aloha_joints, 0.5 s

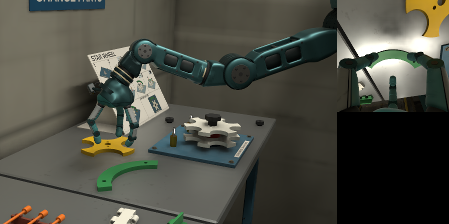R joints -59 62 46 10 -69 166, 395 563 100, 0 0 -100, -29 -96 0, 76, tips 0 -46 152, 40 23 152, -40 23 153. Torso joints 630. Base. Camera -541 1213 485, 72 -64 -26, -66 -75 5
[-1.032, 1.075, 0.810, 0.171, -1.206, 2.894, 0.51, 0.000, -0.046, 0.152, 0.040, 0.023, 0.152, -0.040, 0.023, 0.153, 0.630, 0.000, 0.000, 0.000]

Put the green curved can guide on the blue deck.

[-1.032, 1.080, 0.828, 0.170, -1.229, 2.898, 0.52, 0.000, -0.047, 0.152, 0.040, 0.023, 0.152, -0.040, 0.023, 0.153, 0.581, 0.000, 0.000, 0.000]
